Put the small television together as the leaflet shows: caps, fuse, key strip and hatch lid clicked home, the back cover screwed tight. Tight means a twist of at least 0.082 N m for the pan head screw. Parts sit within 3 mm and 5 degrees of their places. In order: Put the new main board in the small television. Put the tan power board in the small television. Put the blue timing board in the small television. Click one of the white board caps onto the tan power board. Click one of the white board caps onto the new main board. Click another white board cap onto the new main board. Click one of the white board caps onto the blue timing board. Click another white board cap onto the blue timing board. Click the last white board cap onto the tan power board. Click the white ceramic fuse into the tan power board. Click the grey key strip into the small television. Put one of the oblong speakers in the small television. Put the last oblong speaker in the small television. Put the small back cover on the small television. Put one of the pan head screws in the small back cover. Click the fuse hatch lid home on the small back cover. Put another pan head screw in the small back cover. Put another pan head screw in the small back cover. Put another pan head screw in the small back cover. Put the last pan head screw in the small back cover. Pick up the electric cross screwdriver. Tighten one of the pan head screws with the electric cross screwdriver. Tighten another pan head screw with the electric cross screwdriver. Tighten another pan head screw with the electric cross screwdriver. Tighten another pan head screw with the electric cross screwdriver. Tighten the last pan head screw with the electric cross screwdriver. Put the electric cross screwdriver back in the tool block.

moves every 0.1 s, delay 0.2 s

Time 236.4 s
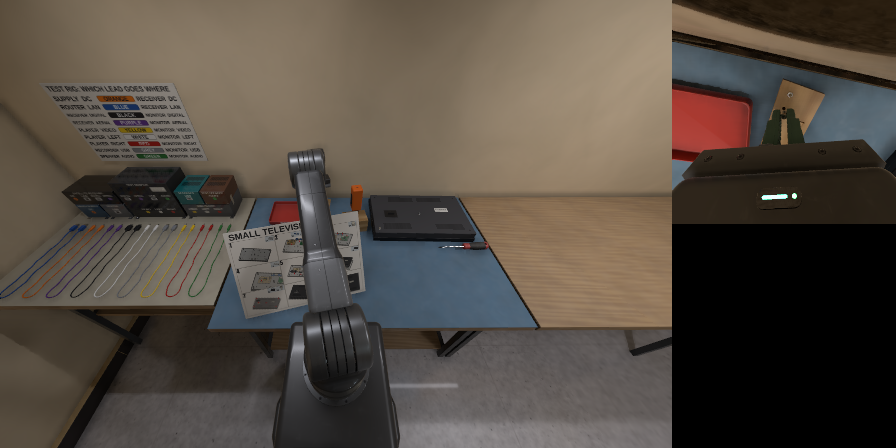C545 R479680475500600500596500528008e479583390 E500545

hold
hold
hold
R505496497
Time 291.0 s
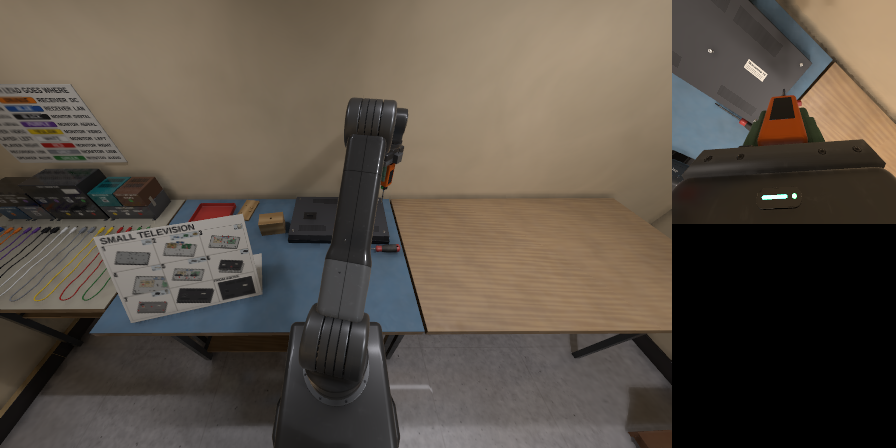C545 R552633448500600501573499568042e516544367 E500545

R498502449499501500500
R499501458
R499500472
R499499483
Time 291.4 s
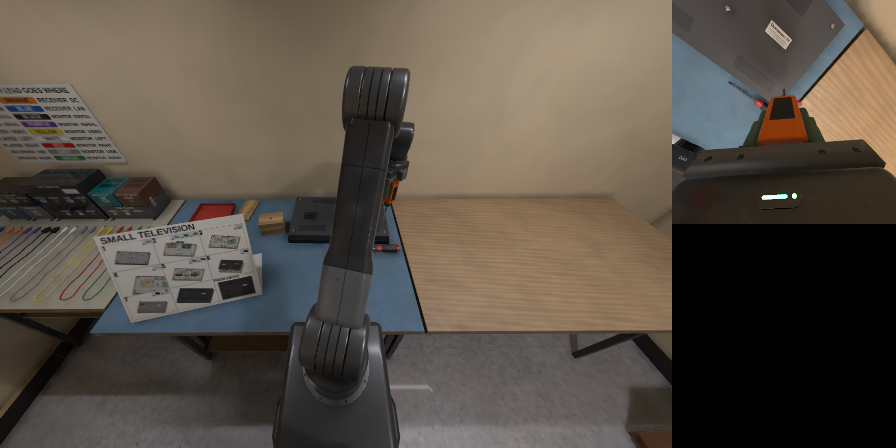C545 R551635421500600500575500567042e514527349 E500545

R499499492
hold
hold
hold
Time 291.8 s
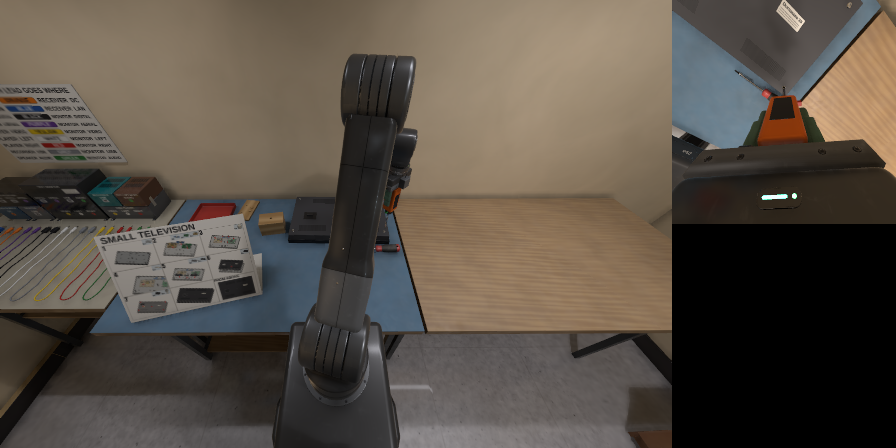C545 R551635415500600500575500567042e514526346 E500545

hold
hold
R498499499
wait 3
R499501498
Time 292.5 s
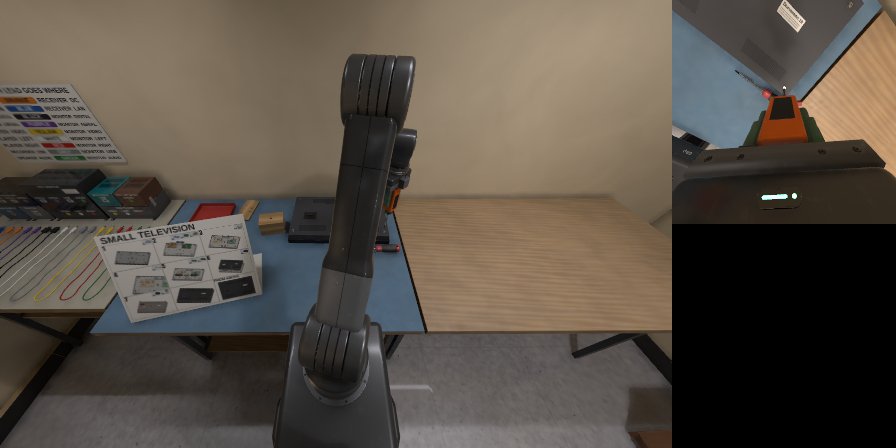C545 R551635415500600500575500567042e514526346 E500545

R499504498
R500505499
R500505499
R499505499
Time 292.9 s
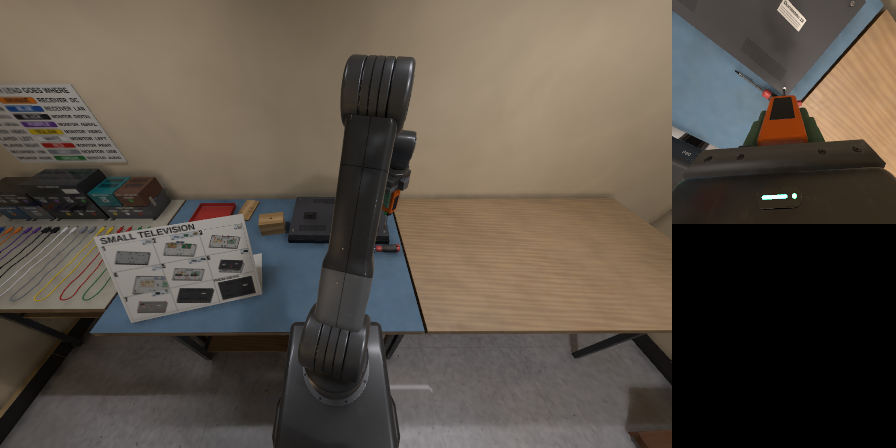C545 R550637415500600499575500567042e514526347 E500545

R499504499
R499503499
R499504499
R499505499
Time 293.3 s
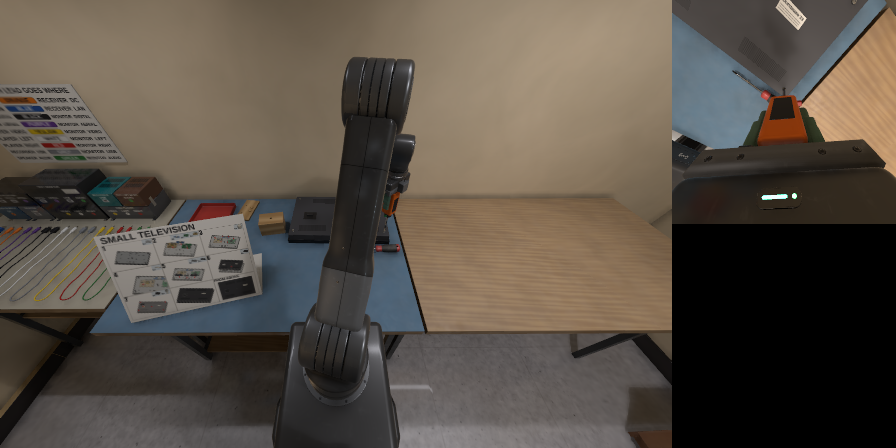C545 R551639415501600500575500567042e514527348 E500545

R499507499
hold
R499507499
hold
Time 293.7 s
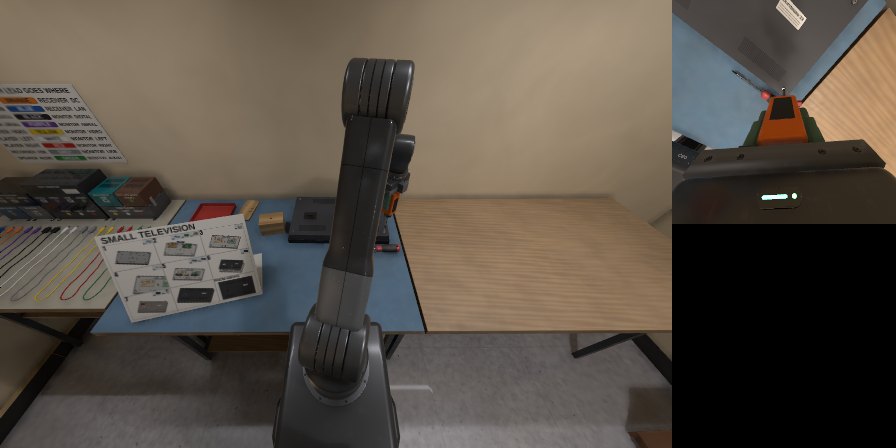C545 R551639415501600500574500567042e515527349 E500545

R499508499
hold
hold
hold
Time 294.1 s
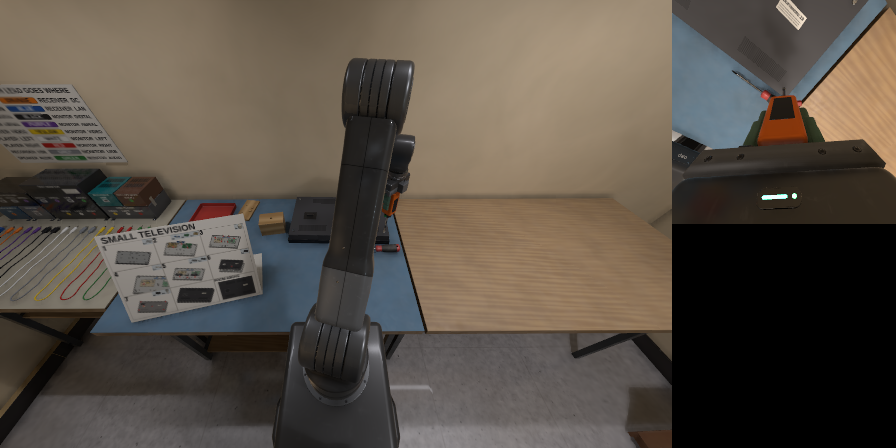C545 R551640415501600500574500567042e515527349 E500545

hold
R499507499
R499507499
hold
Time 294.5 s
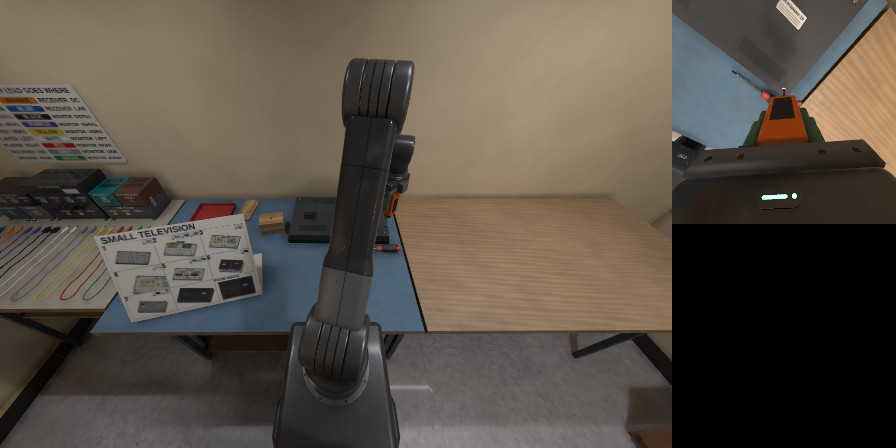C545 R551640415501600500574500567042e515527349 E500545

R499507499
hold
R499507499
hold
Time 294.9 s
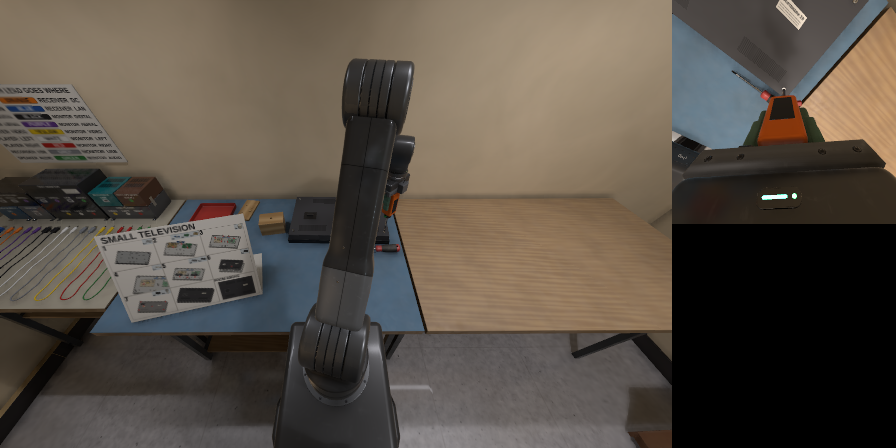C545 R551640415501600500574500567042e515528349 E500545

hold
R499507499
hold
hold
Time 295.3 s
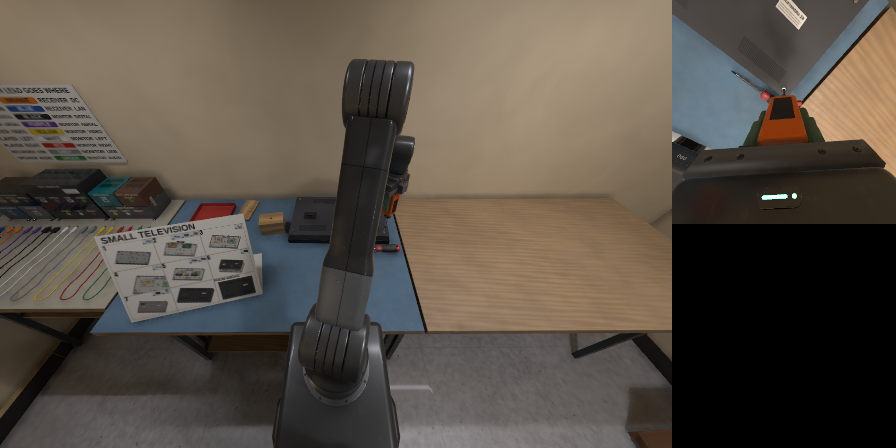C545 R551640415501600500574500567042e515528349 E500545

hold
hold
R499506499
hold
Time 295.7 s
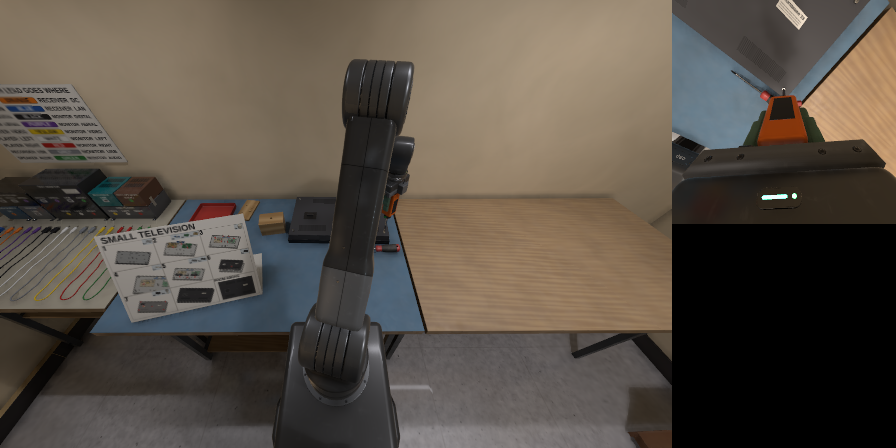C545 R551641415501600500574500567042e515528350 E500545

hold
hold
hold
hold
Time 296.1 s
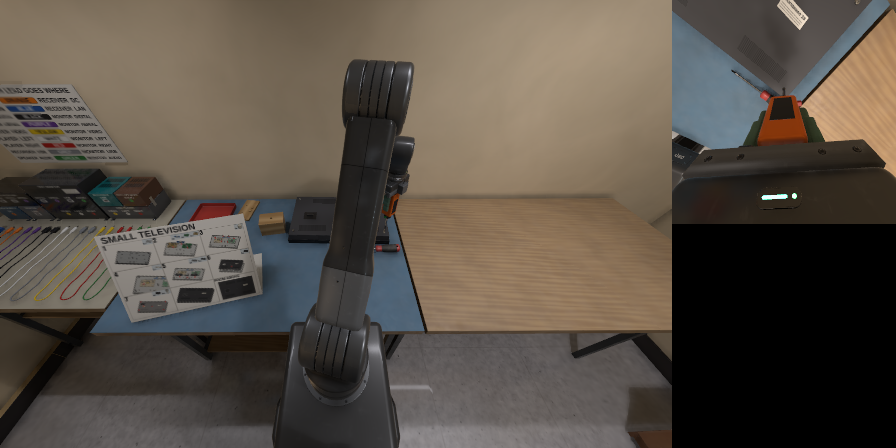C545 R551641415501600499573500568042e515528350 E500545

R499503498501500501500
R499500498501497501500
R499498499
R499496499
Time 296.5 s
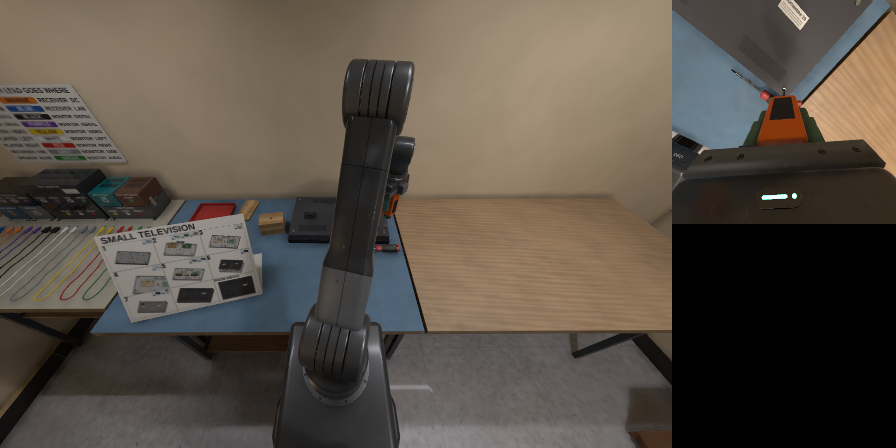C545 R551641415500600500572500570042e515527349 E500545

R499492499500500500500
R498488499
R499486499
R498486500
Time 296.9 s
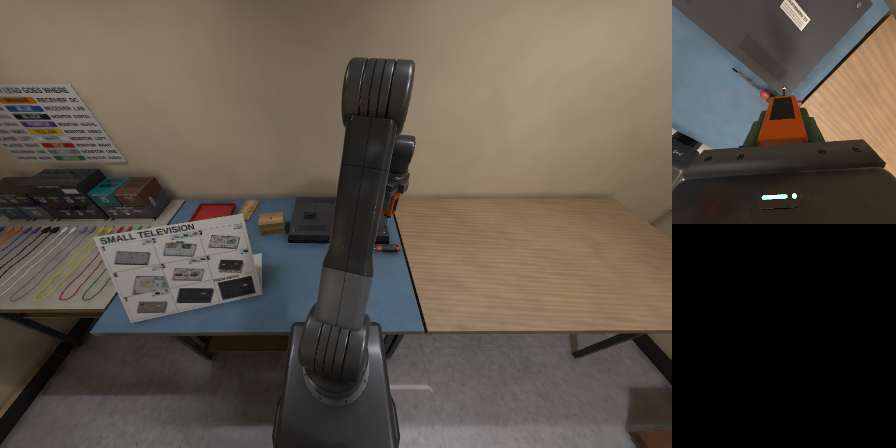C545 R550639415500600500571500570042e514527348 E500545

R492484503
R483484508
R468490516
R455498523500501500500
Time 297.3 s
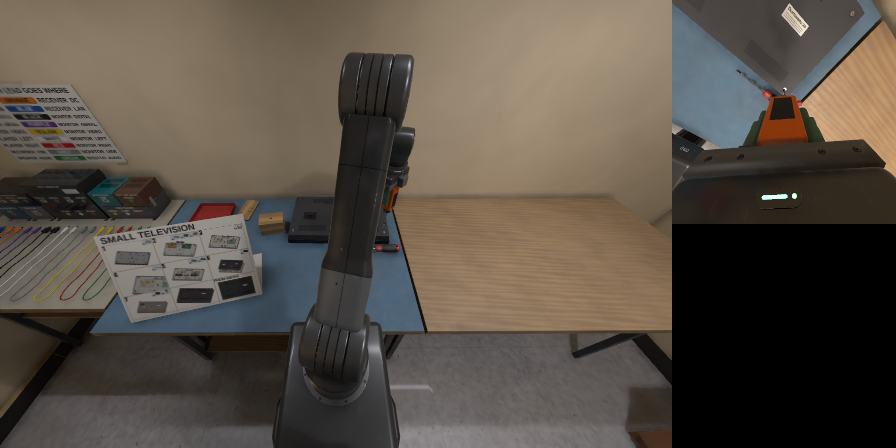C545 R548633416500600500571500570042e513525346 E500545

R448502526
R448503527
R448503527501501501500
R450503526
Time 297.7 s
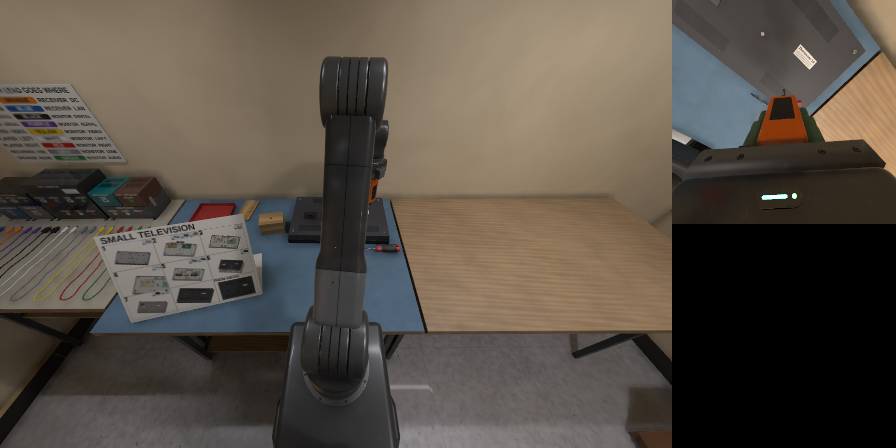C545 R529633427501600499572500570042e505527350 E500545

R456502522500501500500
R465502518
R476500512
R486499506
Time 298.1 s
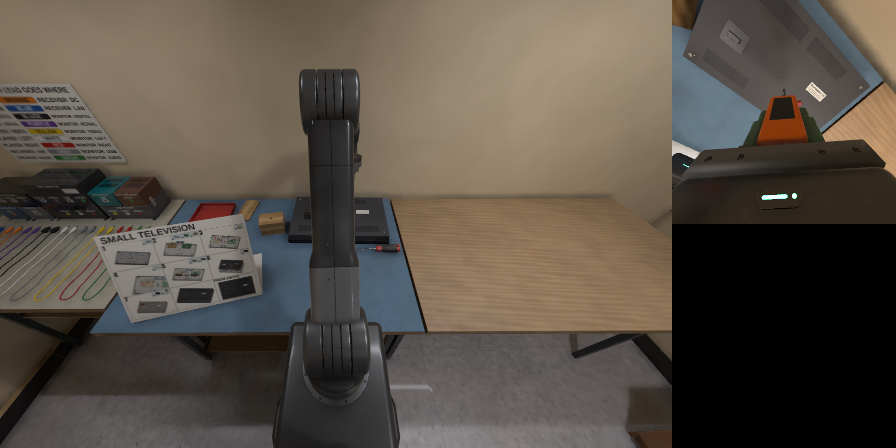C545 R508634438501600499573500568042e496532356 E500545

R494499502
hold
hold
hold
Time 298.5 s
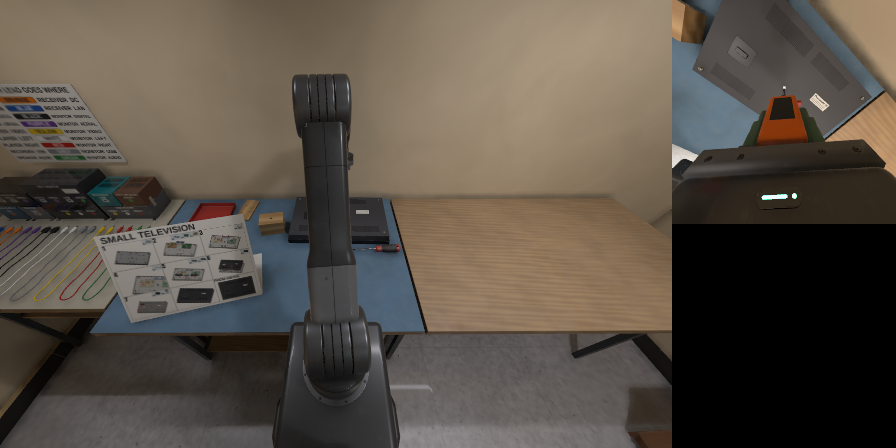C545 R503635441500600500573500568042e493534359 E500545

hold
hold
R501498499
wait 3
R500501499
R500504499
R500506499
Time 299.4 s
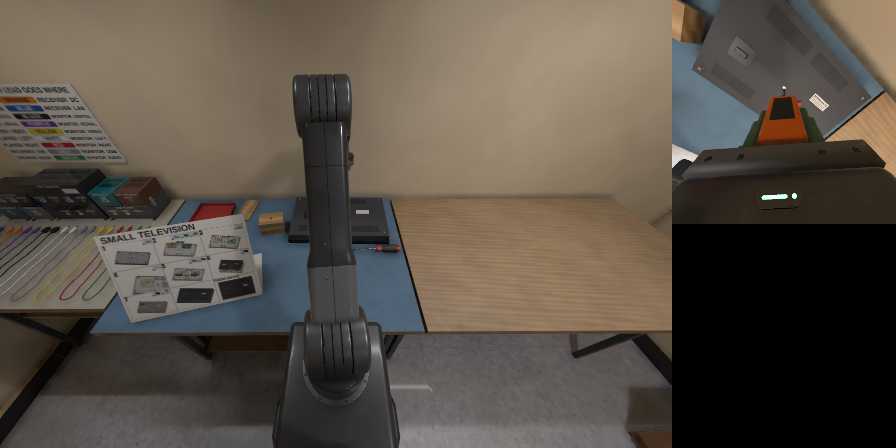C545 R503635441500600500573500568042e493534359 E500545

R501506499
R501505498
R500504499
R500504499
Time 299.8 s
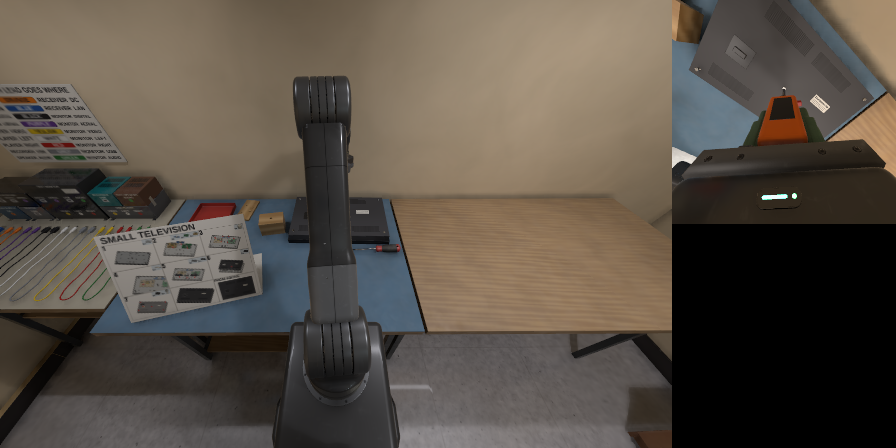C545 R503638441500600500573500568042e493535360 E500545

R500504499
R500506499
R500507499
R500508499
